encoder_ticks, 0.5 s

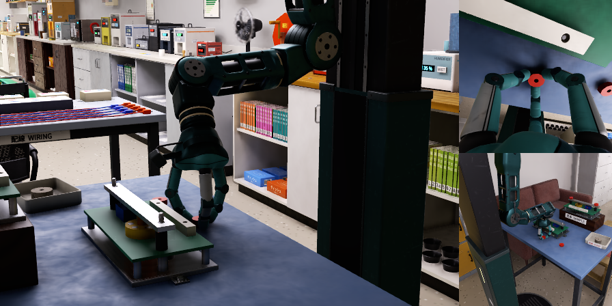R joints -3 -16 102 39 -80 97, 291 78 857, 0 0 -100, -16 -99 0, 24, tips 0 -19 151, 18 10 152, -18 10 152. Torso joints 843. Base. Camera 681 1061 1202, -40 -89 -21, -91 41 -1
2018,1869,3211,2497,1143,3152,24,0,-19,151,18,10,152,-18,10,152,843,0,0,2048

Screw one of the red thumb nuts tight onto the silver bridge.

1959,1918,3290,2494,1022,3211,9,0,-10,147,5,3,145,-5,3,145,843,0,0,2048
